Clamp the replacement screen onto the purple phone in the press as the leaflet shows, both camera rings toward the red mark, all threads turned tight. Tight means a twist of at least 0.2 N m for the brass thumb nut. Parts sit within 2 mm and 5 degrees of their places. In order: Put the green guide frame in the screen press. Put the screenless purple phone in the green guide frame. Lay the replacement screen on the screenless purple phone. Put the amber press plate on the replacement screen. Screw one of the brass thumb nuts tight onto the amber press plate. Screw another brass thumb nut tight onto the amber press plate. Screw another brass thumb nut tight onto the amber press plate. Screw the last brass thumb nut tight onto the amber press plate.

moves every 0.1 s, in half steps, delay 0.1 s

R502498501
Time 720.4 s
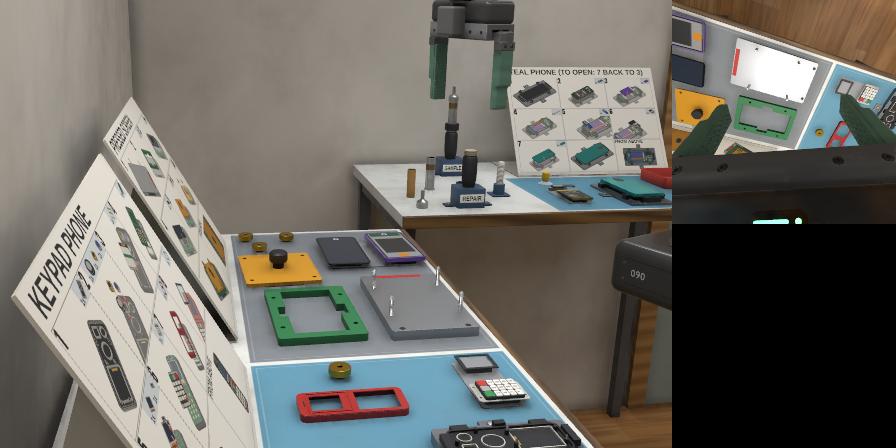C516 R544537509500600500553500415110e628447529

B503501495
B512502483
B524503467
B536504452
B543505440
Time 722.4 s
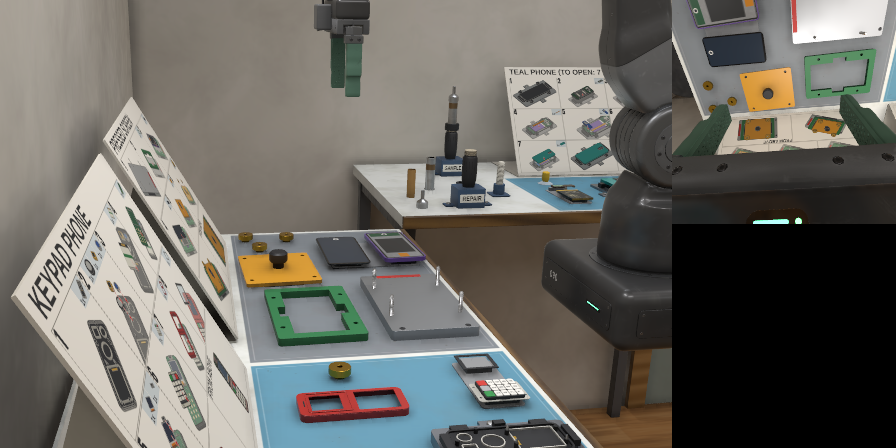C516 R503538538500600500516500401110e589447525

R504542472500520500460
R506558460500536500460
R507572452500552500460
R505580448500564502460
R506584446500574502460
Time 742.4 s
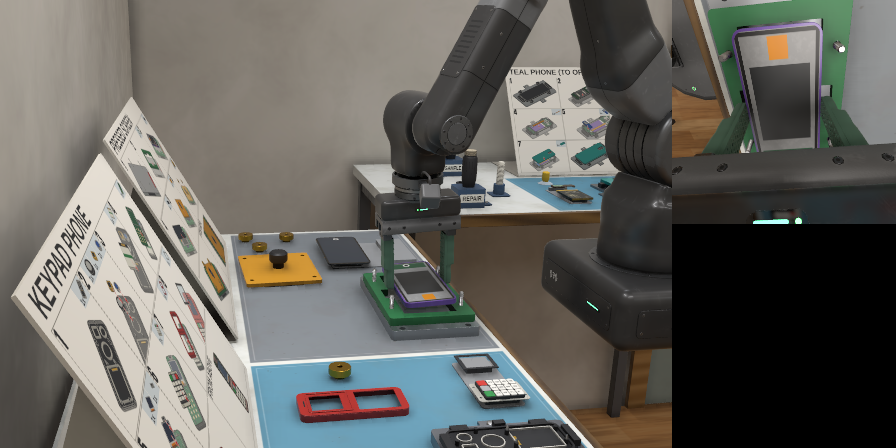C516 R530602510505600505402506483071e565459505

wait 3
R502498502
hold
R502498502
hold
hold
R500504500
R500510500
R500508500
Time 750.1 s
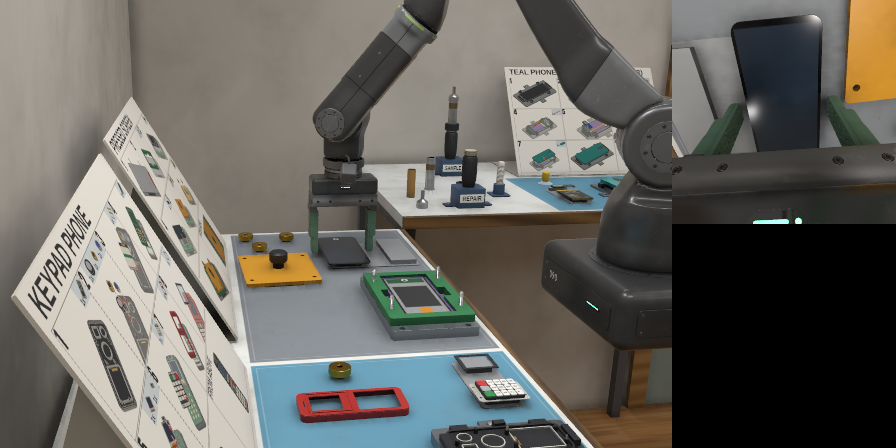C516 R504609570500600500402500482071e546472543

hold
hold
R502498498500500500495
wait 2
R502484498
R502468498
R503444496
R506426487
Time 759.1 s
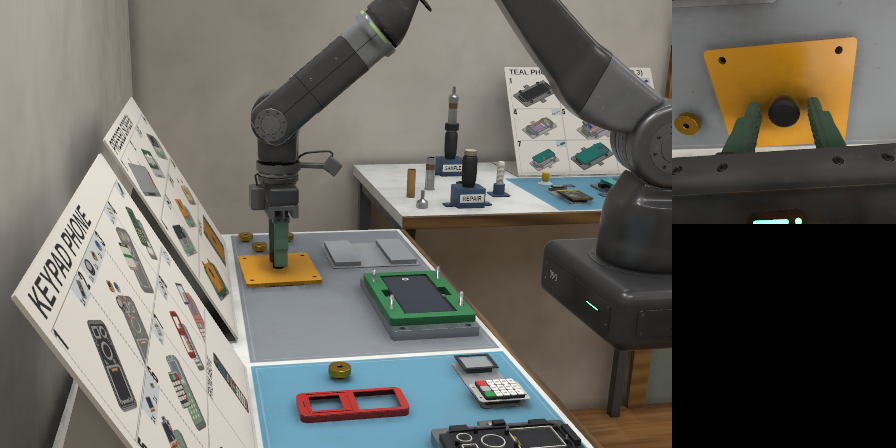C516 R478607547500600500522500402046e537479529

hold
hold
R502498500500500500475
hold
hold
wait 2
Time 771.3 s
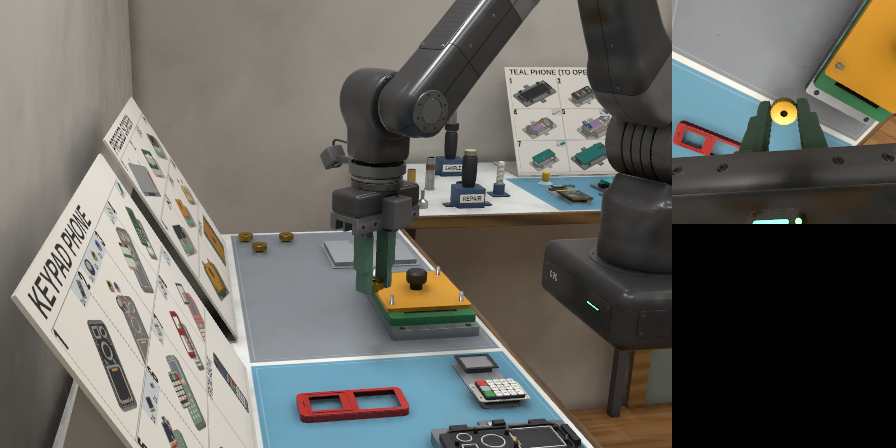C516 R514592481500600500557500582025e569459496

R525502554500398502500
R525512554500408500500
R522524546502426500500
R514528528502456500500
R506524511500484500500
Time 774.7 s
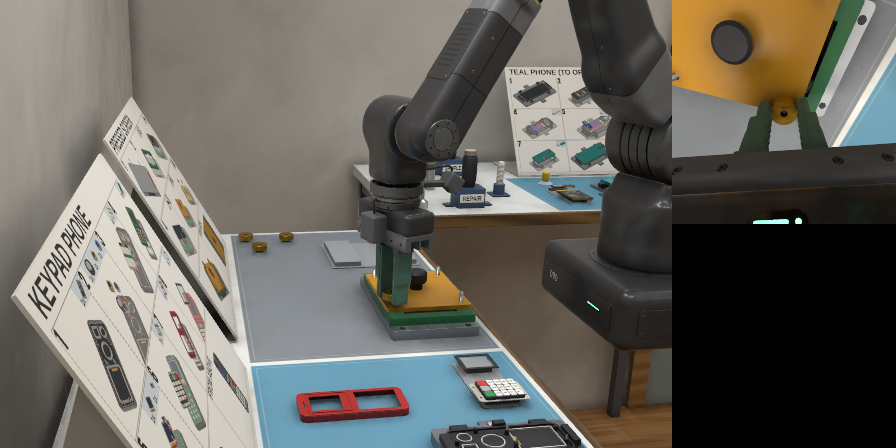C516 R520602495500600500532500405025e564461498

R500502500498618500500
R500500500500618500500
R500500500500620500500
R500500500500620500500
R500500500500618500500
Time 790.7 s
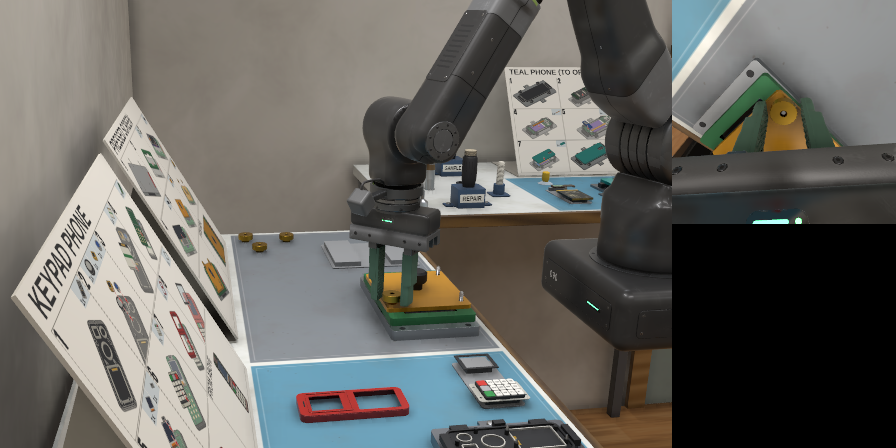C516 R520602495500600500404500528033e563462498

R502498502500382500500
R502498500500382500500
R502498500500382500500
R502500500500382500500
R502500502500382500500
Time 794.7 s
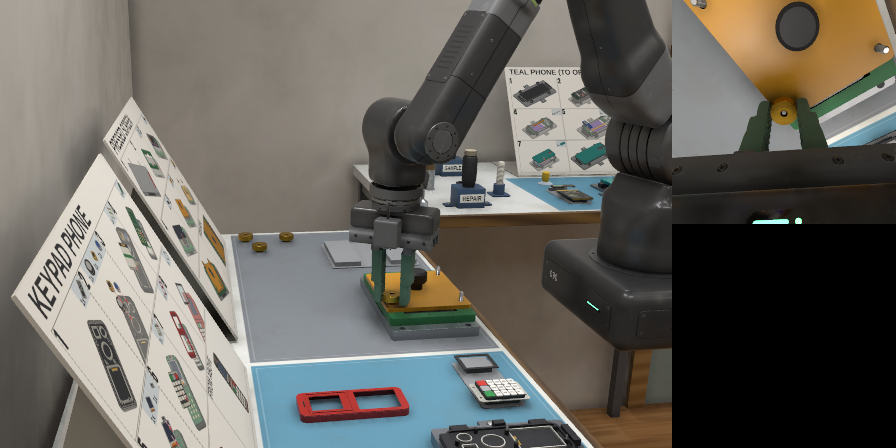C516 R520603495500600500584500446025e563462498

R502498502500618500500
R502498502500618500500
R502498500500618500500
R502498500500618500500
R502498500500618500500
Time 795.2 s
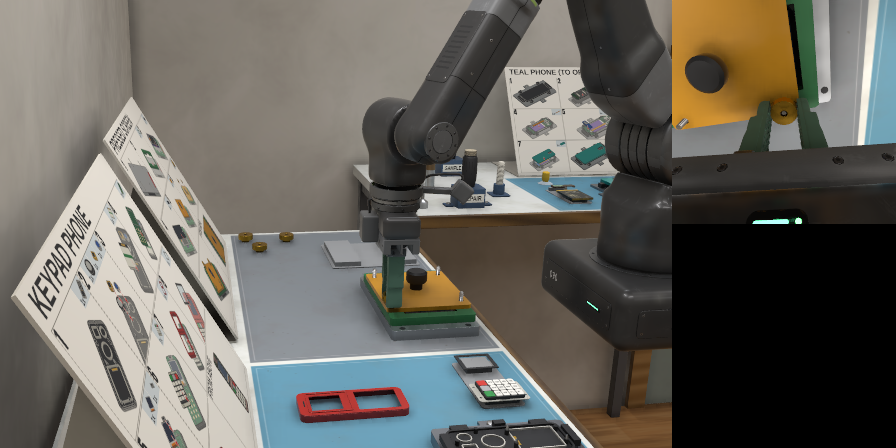C516 R520603495500600500488500401025e563462498

R502498500500618500500
R502498500500618500500
R502498500498618500500
R502498500498618500500
R502498500500618500500
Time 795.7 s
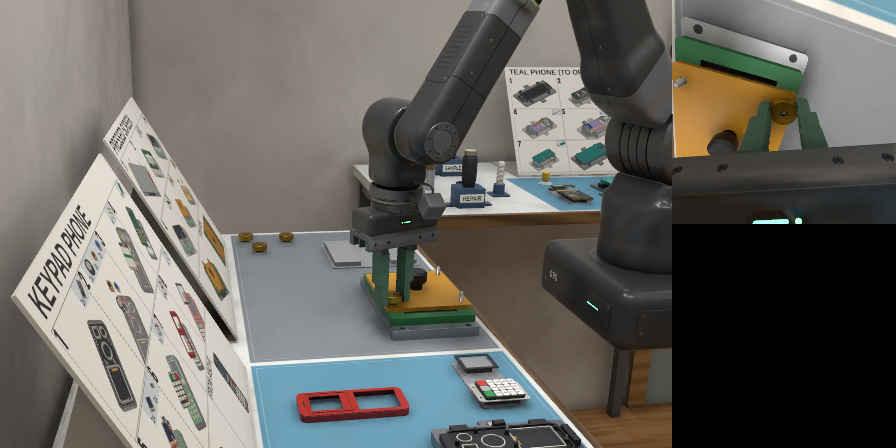C516 R520603495500600500405500468025e563462498

R502498500500618500500
R500500500500618500500
R500500500500618500500
R500500500500592500500
R500498500500544500500
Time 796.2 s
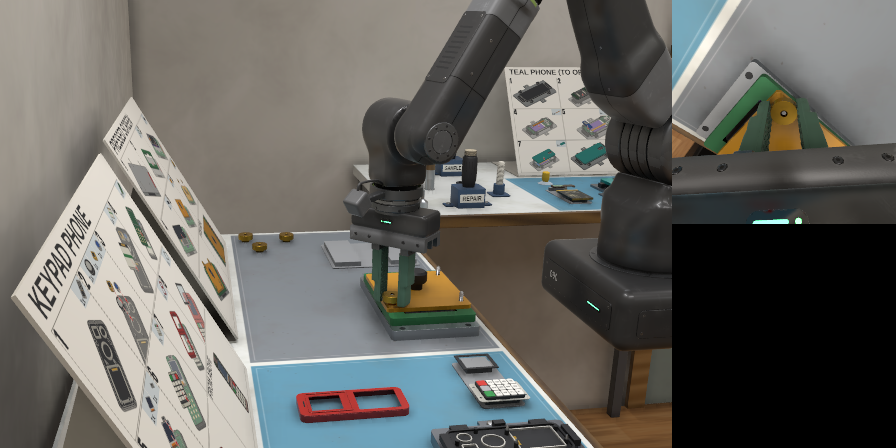C516 R520603495500600500428500570025e563462498

hold
hold
R500498500500500500510
R500498500500500500508
hold
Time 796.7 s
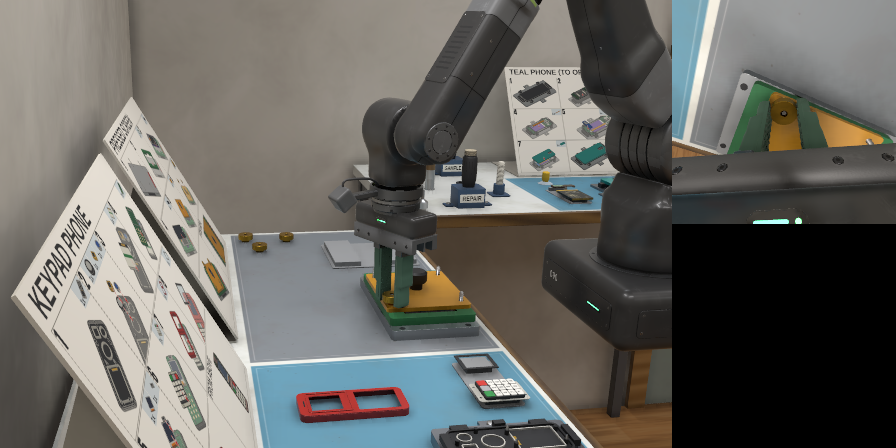C516 R520603495500600500437500577025e563462498

hold
R502500500500492500500
R502500502500454500500
R502500502500412500500
R502498500500394500500
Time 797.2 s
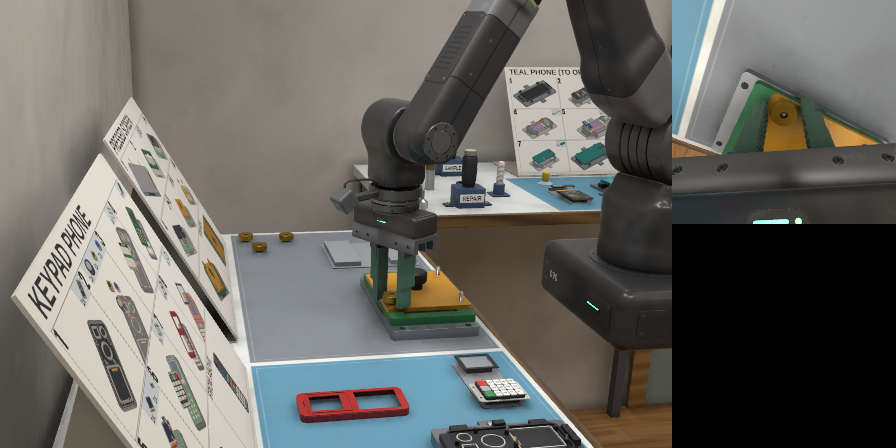C516 R520603495500600500420500560033e563462498

R504498501500392500500
R502498502498392500500
R502498502498390500500
R502500500500390502500
R502500500500392502500
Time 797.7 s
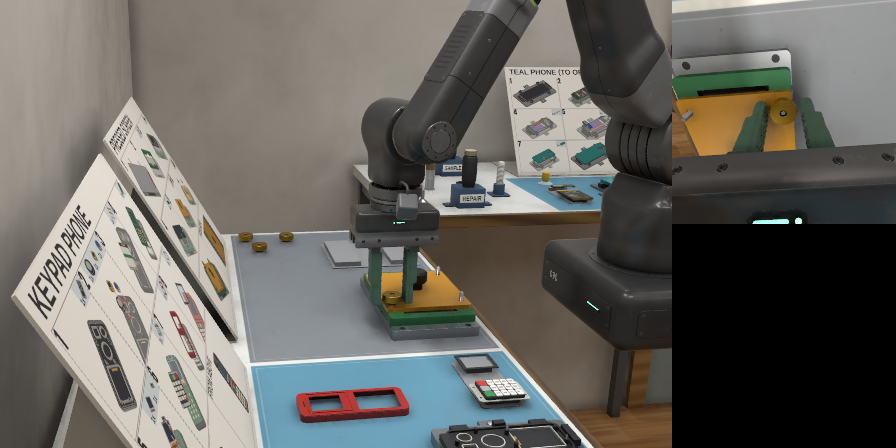C516 R520603495500600500408500462033e563462498

R502498500500392500500
R500498500500392500500
R500498500500392500500
R502500502500392500500
R502500502500390500500
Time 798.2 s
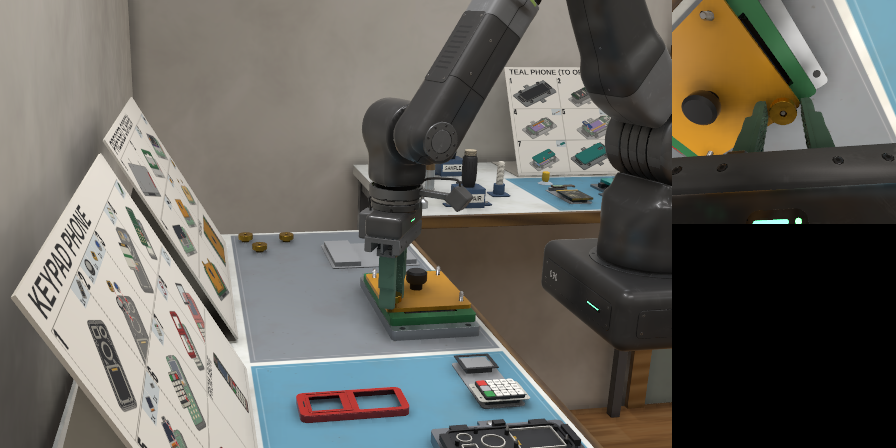C516 R520603495500600500485500401033e563462498

R502498500502398500484
R502498500500438502500
R502498500500478500500
R502498502
hold
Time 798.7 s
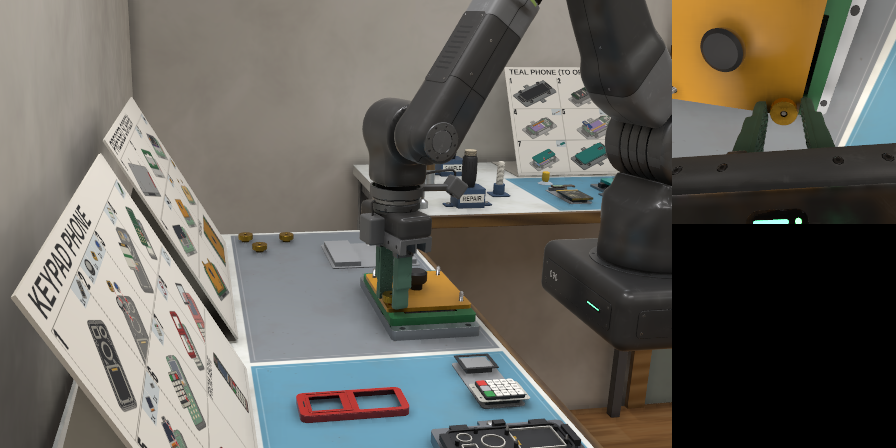C516 R520603495500600500543500410026e563462498

hold
R502500500500508500490
R502500500500546500490
R502500500500588500500
R502500500500606500500
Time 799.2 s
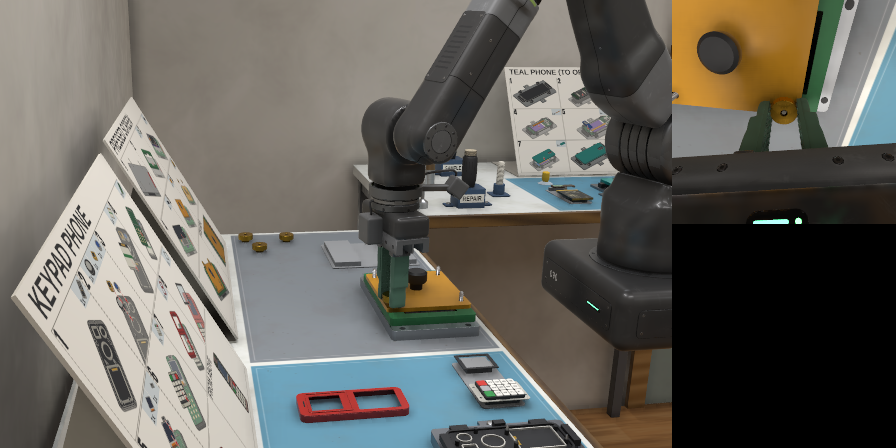C516 R520603495500600500520500402025e563462498

R502500500500608500500
R502500500500608500500
R502500500500608500500
R502500500500608500500
R502500500500610500500
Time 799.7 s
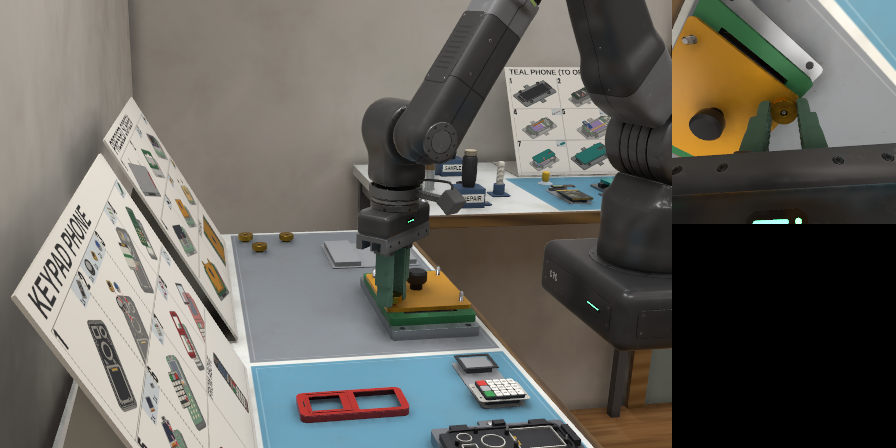C516 R520603495500600500427500432025e563462498

R502500500500610500500
R502500500500608500500
R502500500500608500500
R500500500500610500500
R500500500500612500500
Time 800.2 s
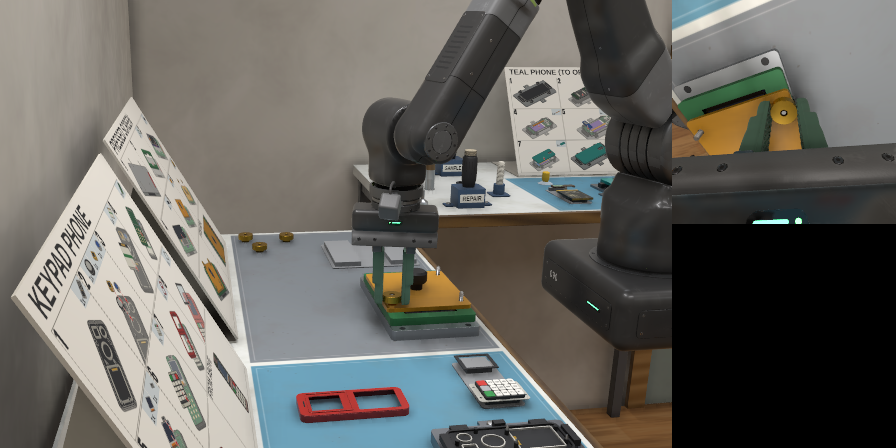C516 R520603495500600500404500527025e563462498

R500498500500604500500
R502498500500564502500
R502498502500524502500
hold
hold
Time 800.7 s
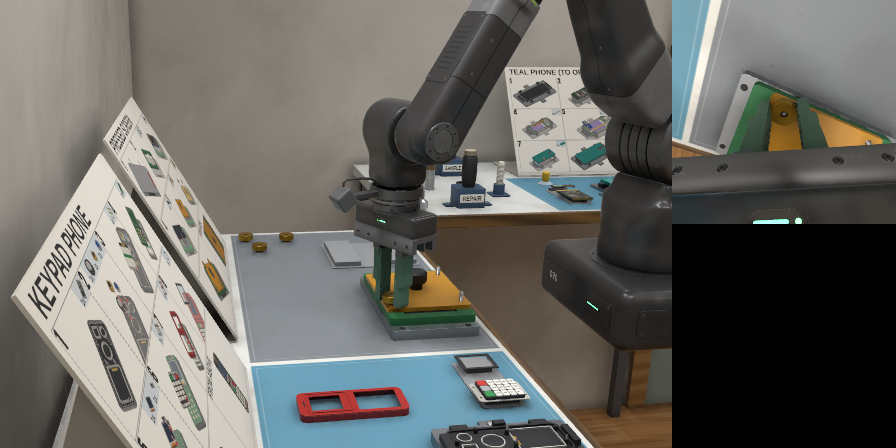C516 R520603495500600500436500577025e563462498

R502498500500500500513
hold
hold
hold
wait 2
R502486502
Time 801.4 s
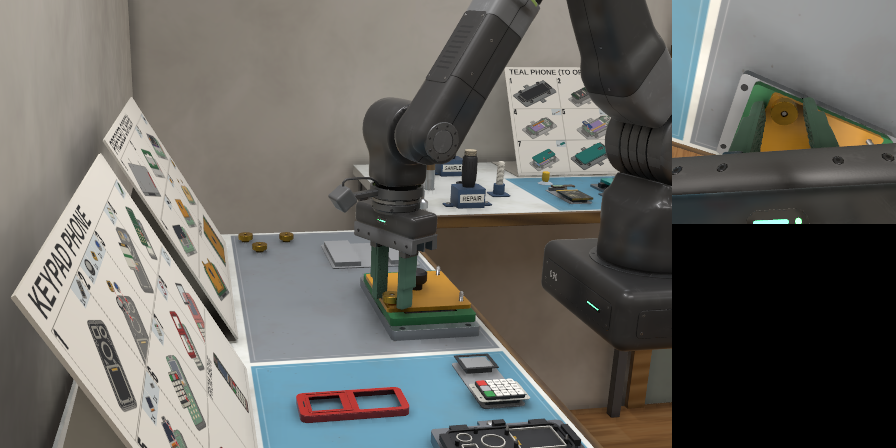C516 R520603495500600500436500577038e563462498

R499470504500498500500
R495448518500492500500
R487438536500482500500
R474456567500462500500
R462484592500444500500
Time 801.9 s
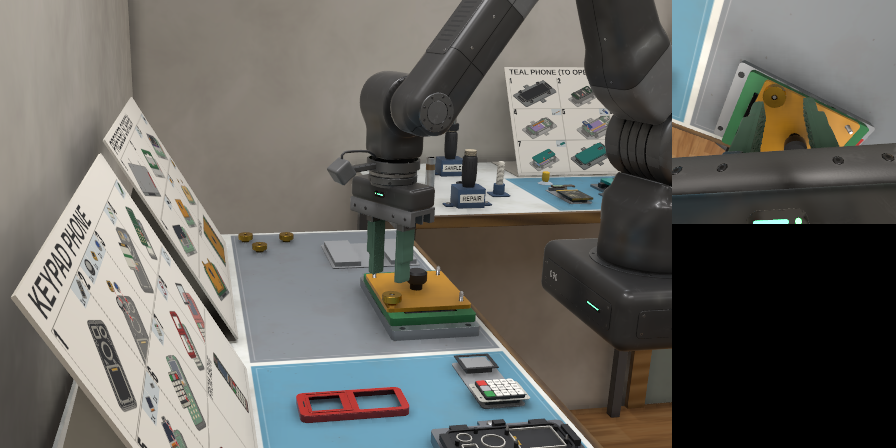C516 R518591501500600500428500570038e569456507

R455498601500432500500
R455500603502422500500
R457498603502412500500
R457498603502408500500
R457500603502404502500
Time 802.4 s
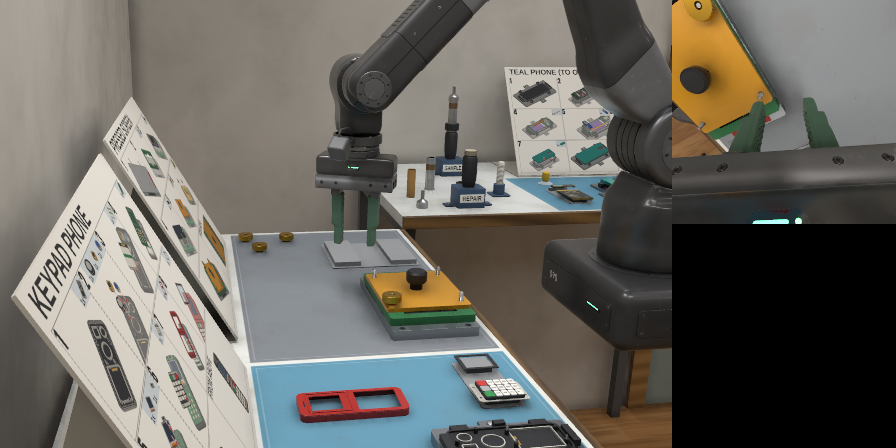C516 R506591528500600500400500505038e561459520

R457500601502400500500
R457498601502400500500
R457498601500402500500
R457500603500404500500
R457500601502406502500
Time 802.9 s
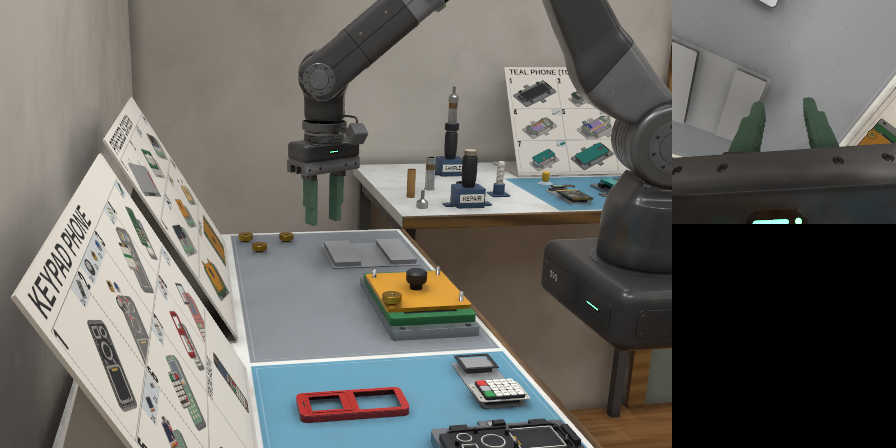C516 R493591556500600499436500423038e552466535

R457498601502414502500
R457498601502422500500
R457508599502430500500
R461520589502442500500
R475546559502464500500
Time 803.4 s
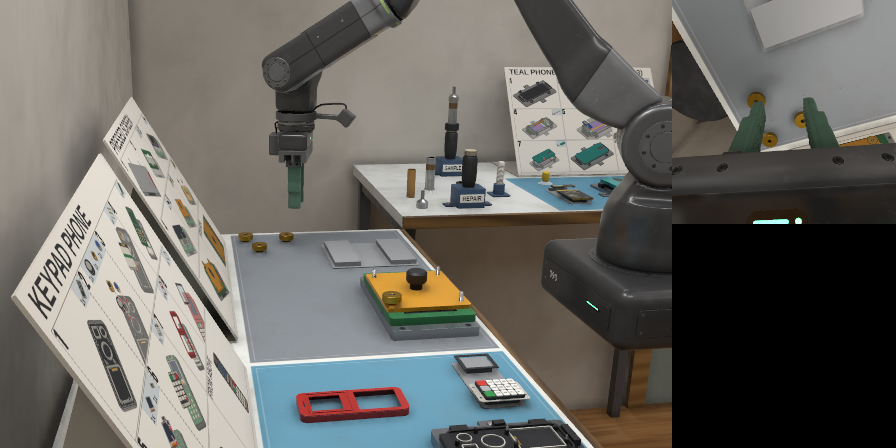C516 R481592584500600499505499400038e543477550

R490566525502484502500
R499556504
R502534498
R502514498500500500500
hold
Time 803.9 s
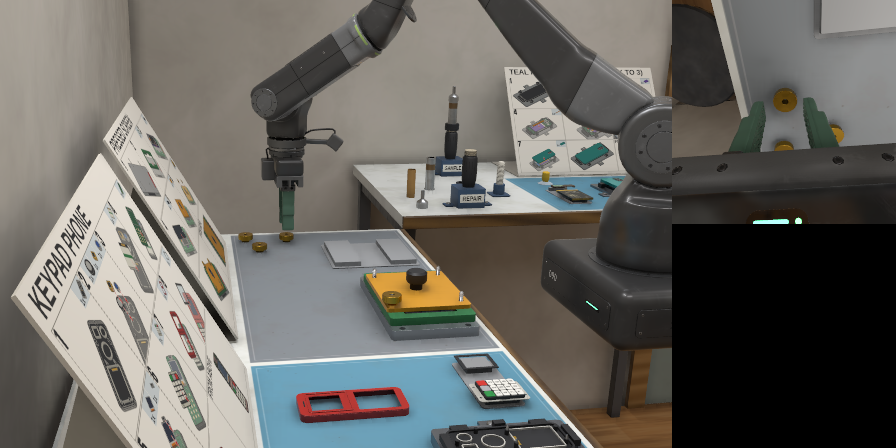C516 R479605590500600500517500401038e537484553

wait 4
R503498496
hold
hold
hold
R502506498
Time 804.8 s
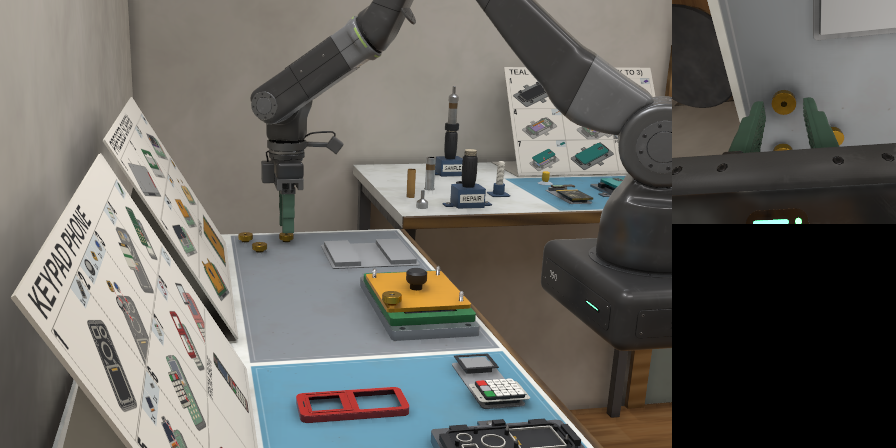C516 R479605590500600500517500401038e537484553

R500514498
R500518498
R502514498
R502510498
R502508500
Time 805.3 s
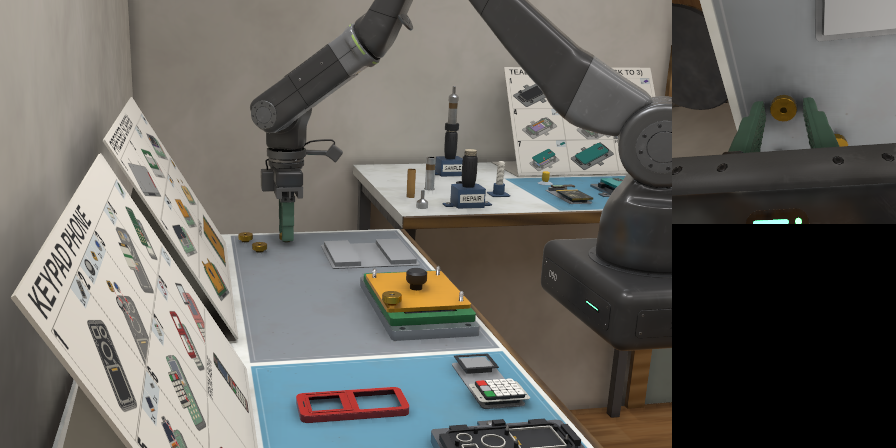C516 R479609590500600500517500401038e535486553

hold
hold
R502498498500500500479
hold
hold
hold
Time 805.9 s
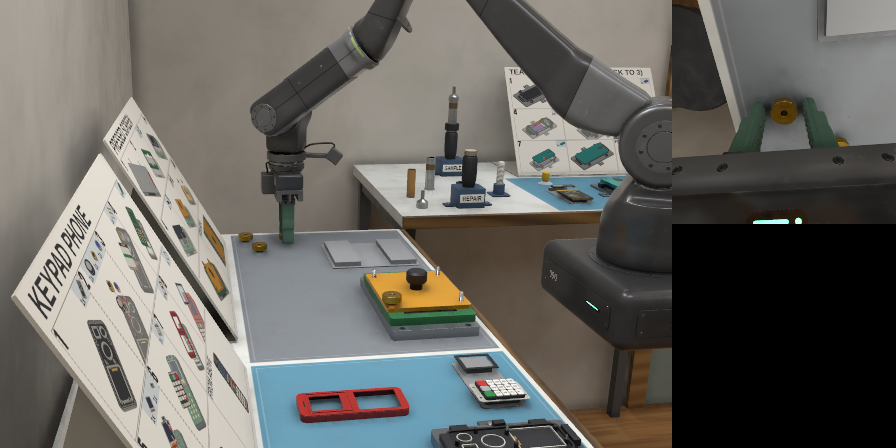C516 R479610590500600500517500401025e535487554

hold
hold
R502486498502500500490
R502470498
R502446498500492502500
R505428495500478500500
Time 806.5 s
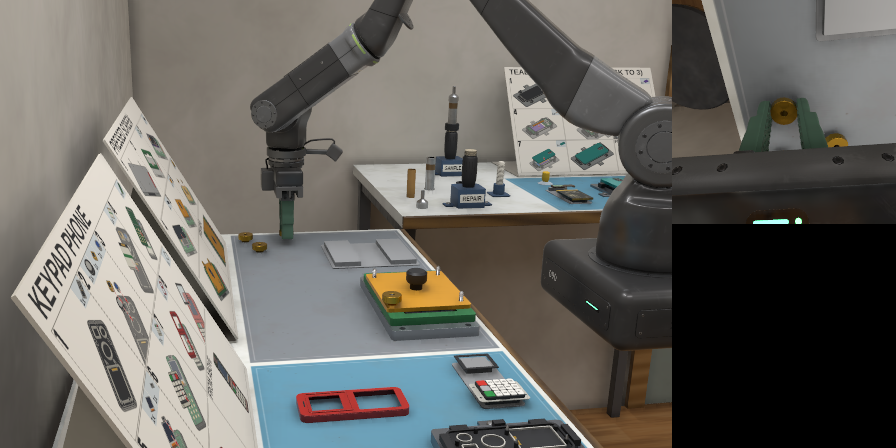C516 R479606590500600500518500402025e538483553

R521428479500458500500
R540440459500438500500
R557464442500424500500
R567488429500414500500
R571498427500408500500
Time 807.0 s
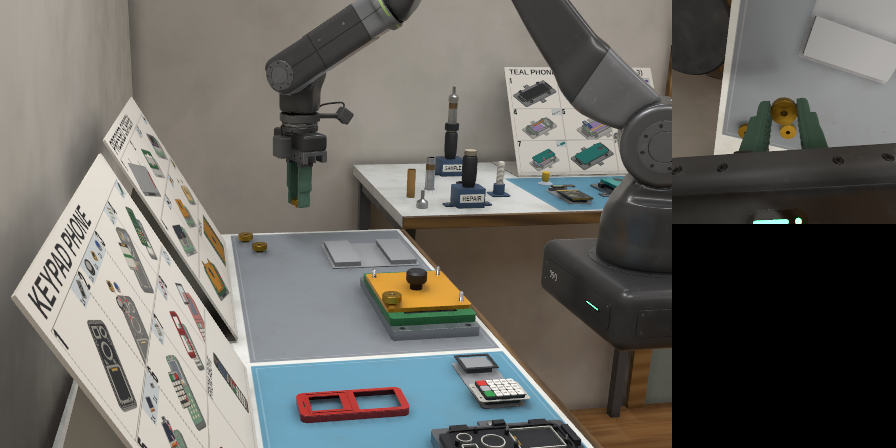C516 R488592580500600500566500425025e549469544

R569498429500404498500
R567498431500402498500
R564498433500402500500
R564498435500404500500
R564498435500404500500
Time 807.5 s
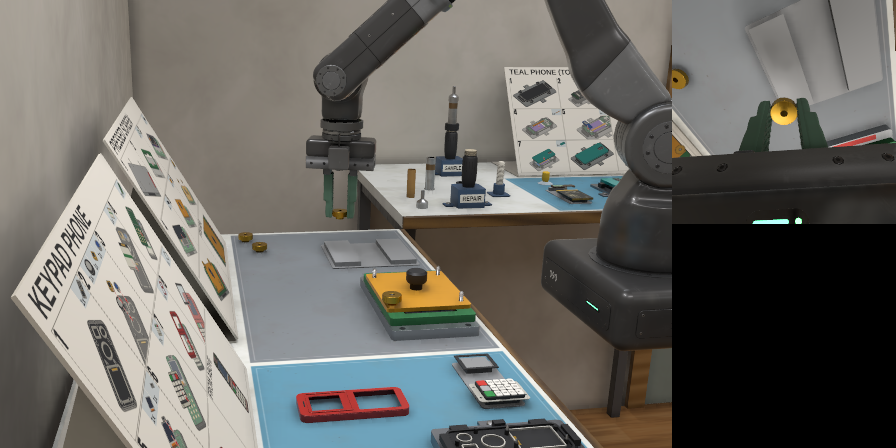C516 R506592561500600500600500507025e560460534

R564500433500404500500
R566500433500404500500
R571498429500404498500
R571498427498406498500
R571498425498414500500
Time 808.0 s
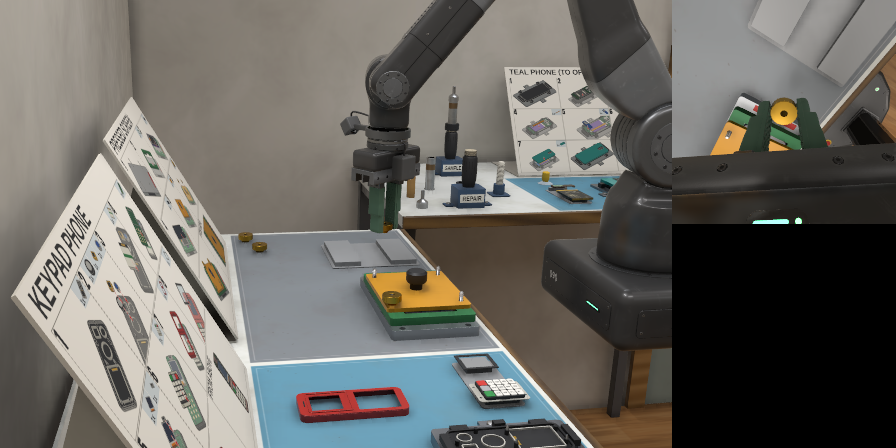C516 R524592542500600501555499583025e571454524

R571502429498424500500
R561514440500442500500
R545526454500460500500
R524528475498480500500
R507522491
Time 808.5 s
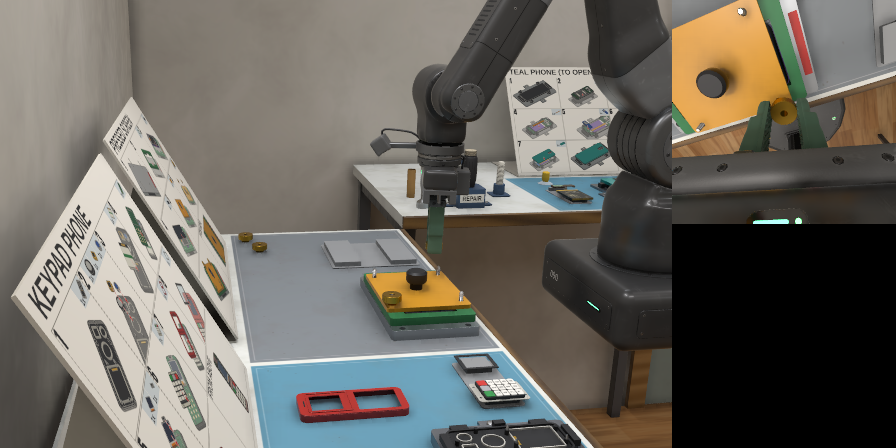C516 R539596526500600501502499600025e574452516

R502512500
hold
hold
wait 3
R500500502
hold
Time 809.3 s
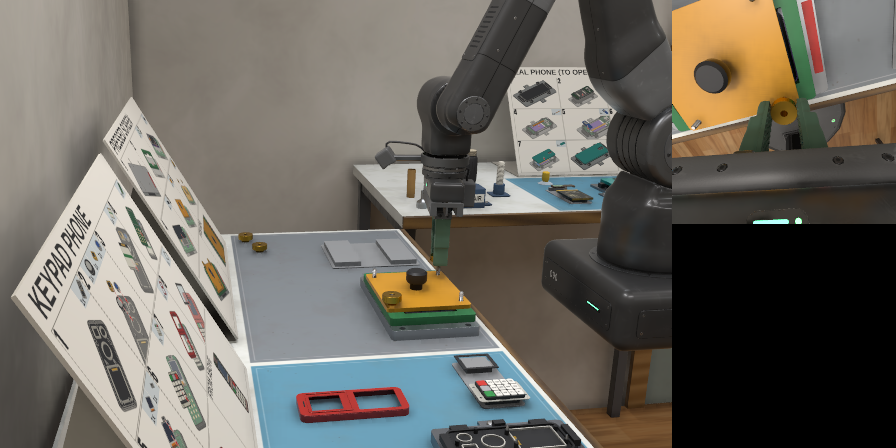C516 R540598526500600500502500600025e572453516

hold
hold
R502502498
R502506498
R500508498
R500510500
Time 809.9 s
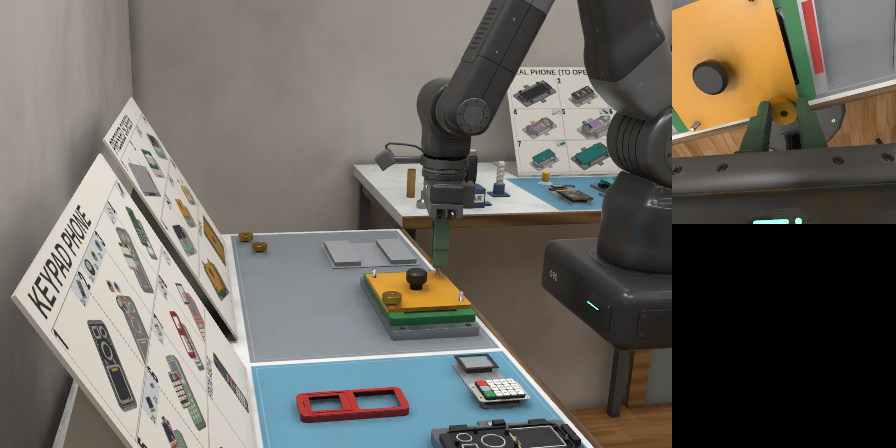C516 R540599526500600500502500600025e570454516

R502512500
R502512500500508500500
R500506500500550500500
R500504500500594500500
R500502500500614500500
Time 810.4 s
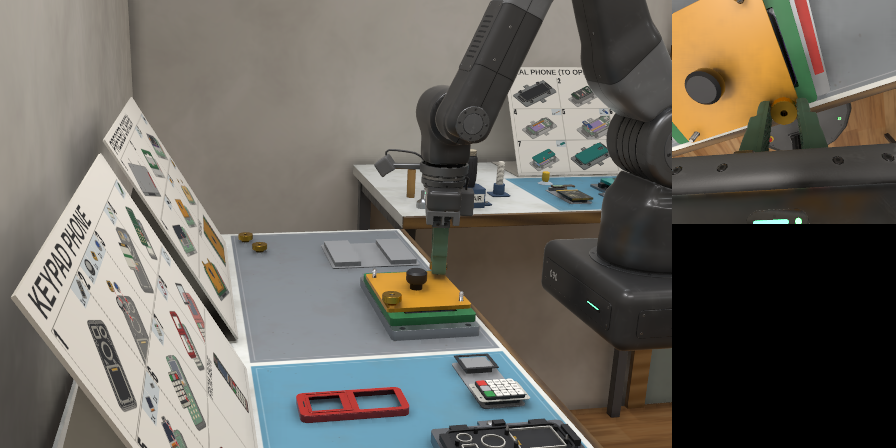C516 R540601526500600500527500596025e568455515

R500502498500618500500
R500502498500620500500
R500502498500620500500
R500502500500620500500
R500502500500620500500
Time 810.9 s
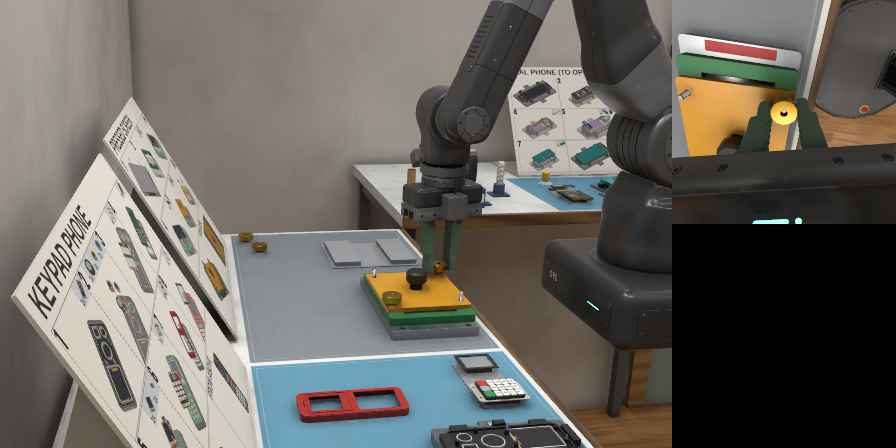C516 R540602526500600500598500518025e568455515

R500502498500620500500
R500502498500618500500
R500502498500618500500
R500502498500620502500
R500502500500620502500
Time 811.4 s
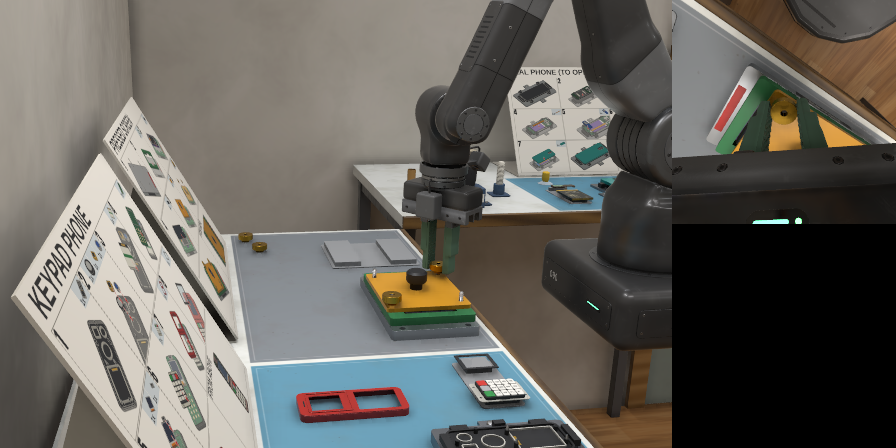C516 R540602526500600501559500420025e568455515

R500502500500620500500
R500502500500620500500
R500502498500618502500
R500502498500618502500
R500502498500620502500
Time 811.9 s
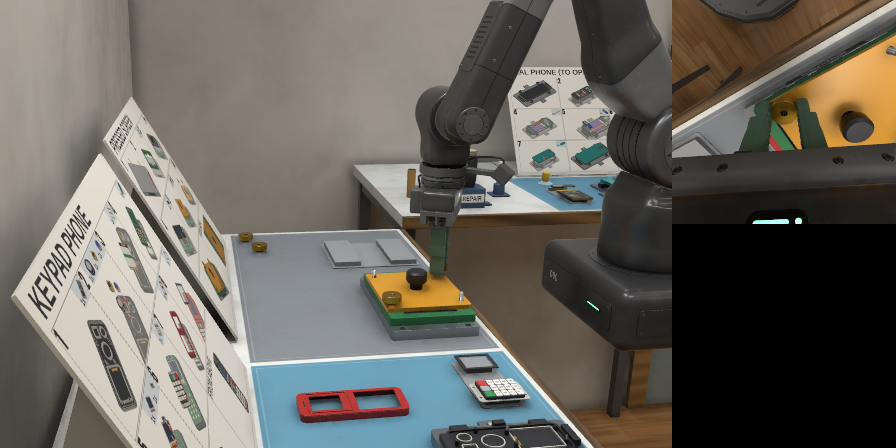C516 R540602526500600501454501411025e568455515

R500502500498620500500
R500502500498620500500
R500502500500620502500
R500502500500620502500
R500502498500620500500
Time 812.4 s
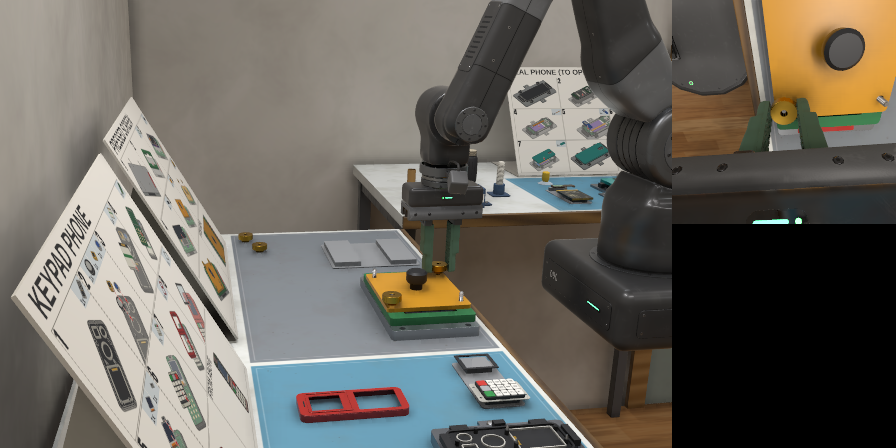C516 R540602526500600500400500504025e568455515

R500502498500618500500
R500502500500618502500
R500502500500612502500
R500502500500570500500
R500502500500526500500
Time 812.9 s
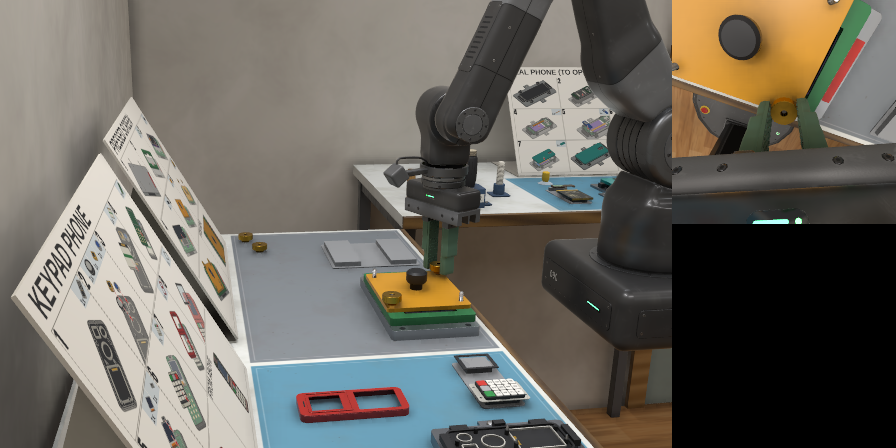C516 R540602526500600500453500588025e568456515

hold
hold
R500502500500500500510
R500502500500500500508
hold
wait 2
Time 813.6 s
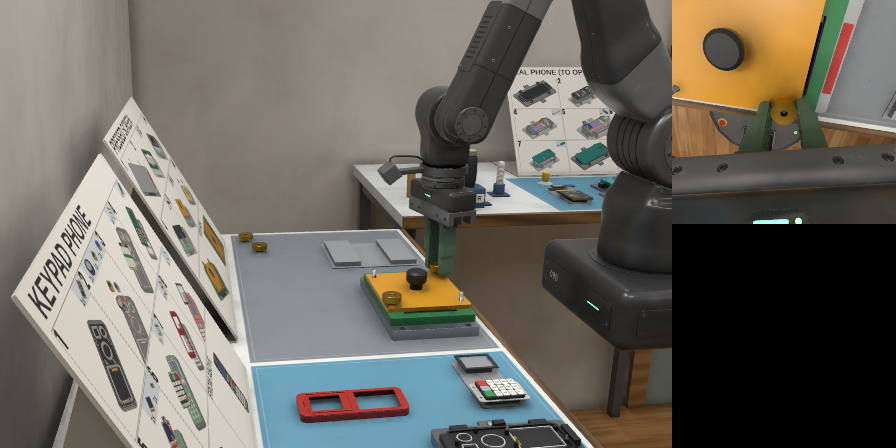C516 R540602526500600500457500591033e567456515

hold
R502498500500492500500
R502498498500450500500
R502498498500406500500
R502498500500386500500
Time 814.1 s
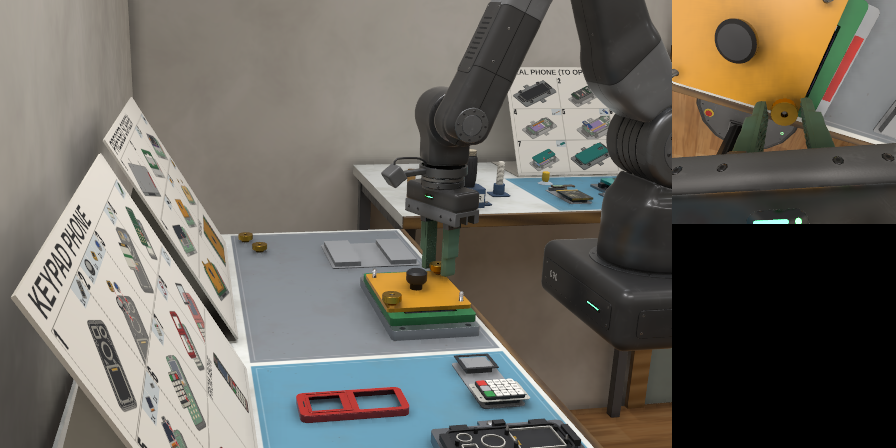C516 R540602525500600500428500569033e568456515

R502498502500382500500
R500498500500382500500
R500500500500382500500
R500500500500382500500
R502500500500382500500
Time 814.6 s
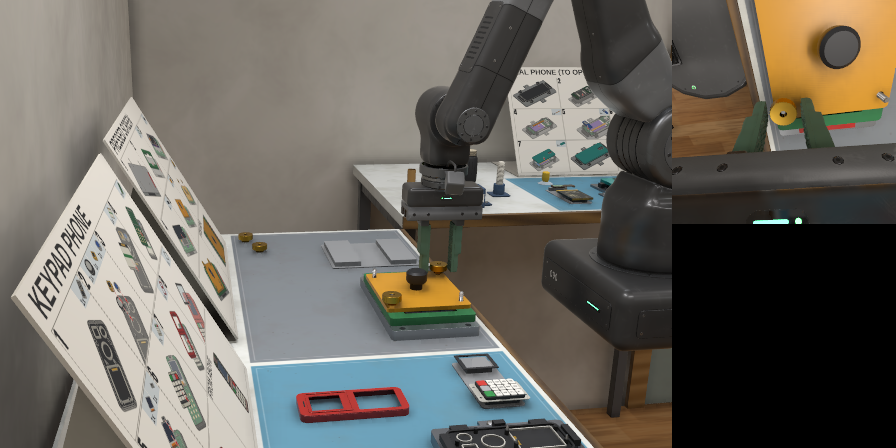C516 R540602526500600501406500465033e568456515

R502498500500382500500
R502498500500382500500
R502500500500382500500
R500500500500382500500
R500500500500382498500
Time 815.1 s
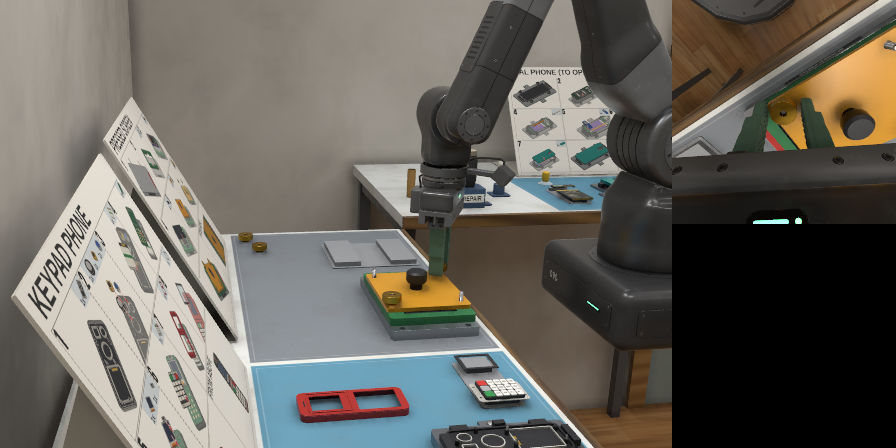C516 R540602526500600500491500400033e568455515

R502498500500382500500
R502500500500382500500
R502500500500382500500
R500500500500382500500
R500498500500384500500
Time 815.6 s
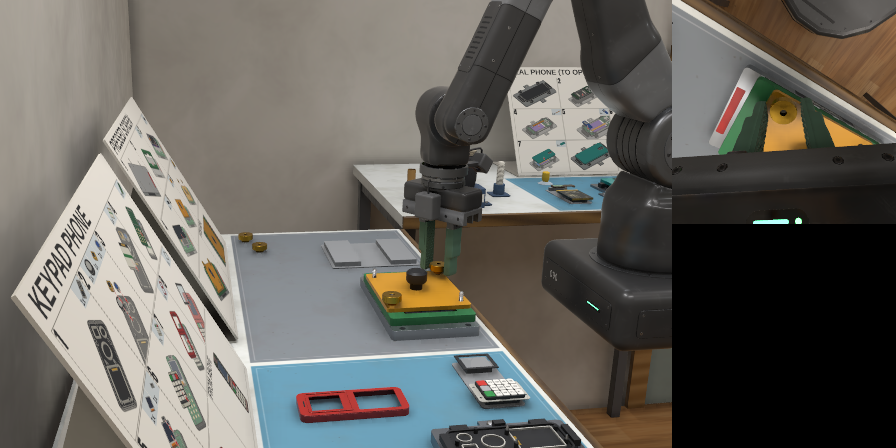C516 R540602526500600500586500449033e568456515

R502498500500382500500
R502500500500382500500
R502500500500382500500
R502500500500382502500
R502498500500382502500
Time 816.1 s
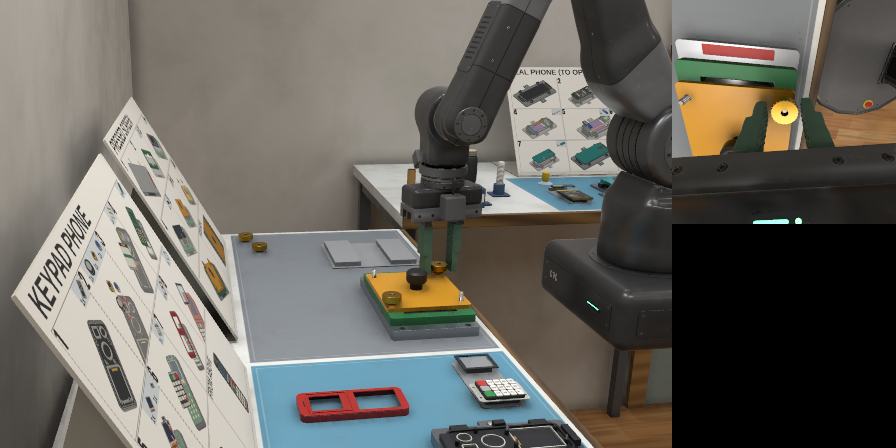C516 R540602525500600500584500555033e568456515

R500498500500382500500
R500500500500382500500
R502500500500390500484
R502500500500432500500
hold
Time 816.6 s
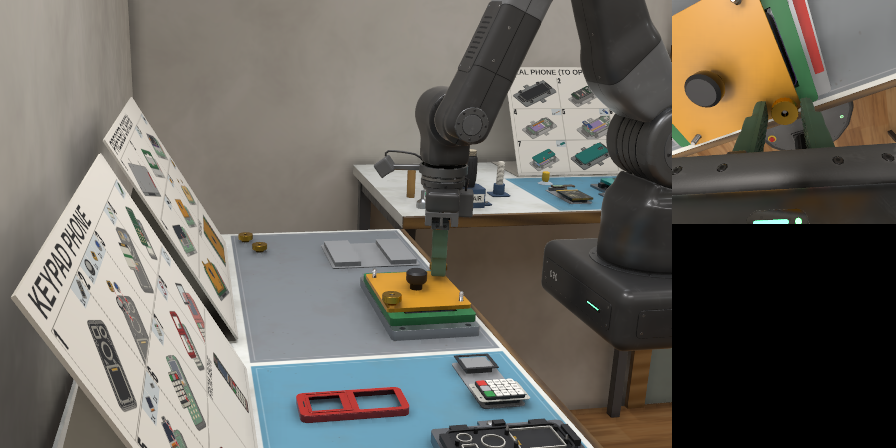C516 R540602525500600500503500600033e568456515

hold
R502498500500500500500
hold
R500498498500508502490
R500498498500550502490
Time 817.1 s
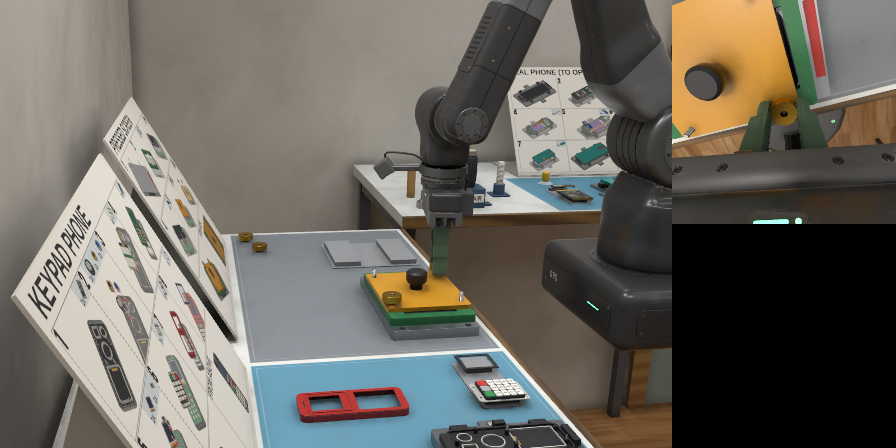C516 R540602526500600500504500600025e568456515

R500498498500594500500
R500498498500614500500
R500498498500620500500
R500498498500620500500
R500498498500620500500
